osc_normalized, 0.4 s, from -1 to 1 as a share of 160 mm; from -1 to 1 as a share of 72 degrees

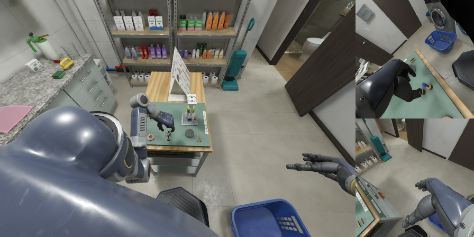R 435 -262 300, 17 57 -80, 79 -57 -23, 96, tips 15 -12 123, 21 106 124, 4 106 125, -13 107 122, -28 104 102. L 369 276 134, 1 0 -100, -41 91 -1, 24, tips 15 -20 124, 15 -74 125, 6 -44 75, -10 -40 66, -22 -39 60. Head 32 53. Camera 101 32 728, 50 32 -80, 53 -85 -1

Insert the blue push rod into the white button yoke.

[0.000, 0.000, 0.000, 0.000, 0.000, 0.000, -1.00, 0.000, 0.000, 0.000, 0.000, 0.000, 0.000, 0.000, 0.000, 0.000, 0.000, 0.000, 0.000, 0.000, 0.000, 0.000, -0.009, 0.002, -0.028, 0.000, 0.000, 0.000, 0.53, 0.000, -0.015, 0.000, 0.000, 0.013, 0.000, 0.000, 0.000, 0.000, 0.000, 0.000, 0.000, 0.000, 0.000, 0.000, 0.000, 0.000]
